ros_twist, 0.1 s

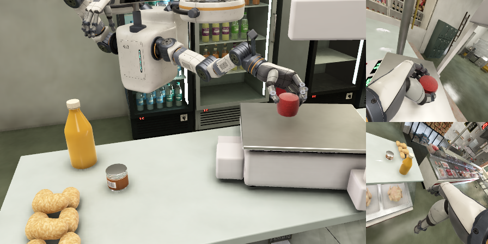R 319 56 350, 0 0 -100, 100 0 0, 96, tips 15 -12 123, 21 106 124, 4 106 125, -13 107 122, -28 104 102. L 391 809 235, 73 47 -50, 54 -84 -1, 50, tips 15 -14 124, 21 -78 125, 4 -81 125, -12 -80 121, -27 -87 109. Camera 1287 1037 603, -75 -49 -44, -53 85 -4

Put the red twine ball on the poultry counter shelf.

right_twist: {linear: {x: 0.000, y: 0.000, z: 0.000}, angular: {x: 0.00, y: 0.00, z: 0.00}}
right_gripper: {position: 0.096}
right_thumb: {thumb_x: 0.000, thumb_y: 0.000, thumb_z: 0.000}
right_index: {index_x: 0.000, index_y: 0.000, index_z: 0.000}
right_middle: {middle_x: 0.000, middle_y: 0.000, middle_z: 0.000}
right_ring: {ring_x: 0.000, ring_y: 0.000, ring_z: 0.000}
right_little: {little_x: 0.000, little_y: 0.000, little_z: 0.000}
left_twist: {linear: {x: 0.166, y: -0.155, z: 0.020}, angular: {x: 0.01, y: 0.00, z: -0.35}}
left_gripper: {position: 0.035}
left_thumb: {thumb_x: 0.000, thumb_y: 0.000, thumb_z: 0.000}
left_index: {index_x: 0.000, index_y: 0.000, index_z: 0.000}
left_middle: {middle_x: 0.000, middle_y: 0.000, middle_z: 0.000}
left_ring: {ring_x: 0.000, ring_y: 0.000, ring_z: 0.000}
left_little: {little_x: 0.000, little_y: 0.000, little_z: 0.000}
